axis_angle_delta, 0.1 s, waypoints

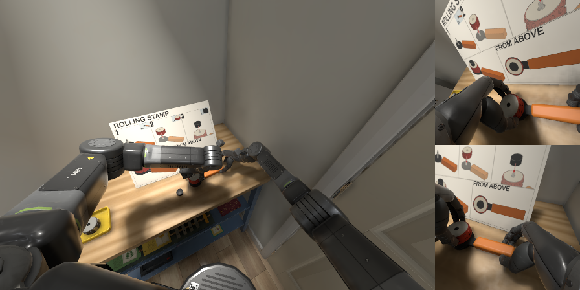R 534 111 19, -37 43 -83, 76 65 0, 23, tips 15 28 124, 24 66 125, 6 66 124, -11 43 56, -22 42 50. L 447 209 49, 0 0 -100, -26 -97 0, 50, tips 15 -13 124, 24 -79 125, 6 -78 125, -10 -43 56, -22 -42 51. Base. Camera 72 19 659, 68 15 -71, 22 -98 0

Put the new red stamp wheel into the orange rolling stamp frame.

right position: -0.1 0.0 0.0; rotation: -0.30 -0.01 -0.95 0.7; gripper: 0.7; thumb: 0.4 3.2 -1.3; index: -0.2 -1.6 -0.5; middle: 0.0 -1.4 -0.5; ring: 0.0 -0.1 0.0; little: 0.0 0.0 0.0
left position: 0.0 0.1 -1.6; rotation: -0.80 0.58 -0.19 0.2; gripper: 3.5; thumb: 0.1 -1.6 -0.2; index: -0.1 0.7 -0.1; middle: 0.0 0.8 -0.2; ring: 0.0 0.0 0.0; little: 0.1 0.1 0.1
base: 0.0 0.0 0.0
